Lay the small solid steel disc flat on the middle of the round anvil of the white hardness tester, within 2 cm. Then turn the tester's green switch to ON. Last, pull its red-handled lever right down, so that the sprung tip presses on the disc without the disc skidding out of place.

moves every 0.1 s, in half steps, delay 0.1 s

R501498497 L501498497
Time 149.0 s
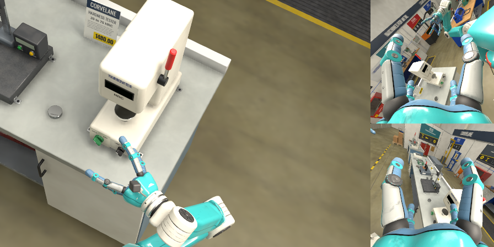C559 R498756369430508571567541561126t500427623i572500623m500572623r428500623e570809358 L395755349597507522522499402126t500573623i573500623m500427623r427500623e327822332

R501500497 L501500497
R499508498e497510503 L500508500e492508495
R500518500e496520506 L500518500e486516490
R500526500e496528506 L499526498e486524492
R499532498e498536505 L499532498e489532493
R501542497e496544506 L502540499e488540492
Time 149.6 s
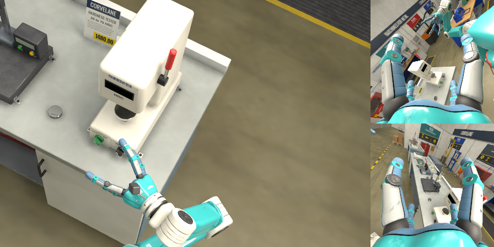C559 R498760369430508571567541561126t500427623i572500623m500572623r428500623e569813359 L395760349597507522522498402126t500573623i573500623m500427623r427500623e325825330

R501550497e495552508 L502550499e488548490
R500548500e496550506 L499548498e491548493
R500542500e498546505 L499544498e494544496
R501540497e497542503 L501540497e494542496
R501538497e497540503 L501536497e494538496
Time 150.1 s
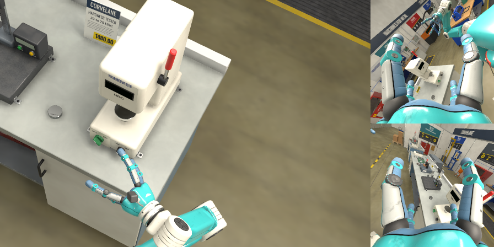C559 R498773369430508571567541561126t500427623i572500623m500572623r428500623e568826360 L395773349597507522522498402126t500573623i573500623m500427623r427500623e322837328

R499534498e497536503 L499534498e495536498
R500534500e499536503 L500536500e495536498
R500534500e499536503 L500534500e496536500
R502538499e499540503 L501538497e495538498
R501538497e499540503 L501538497e495540498
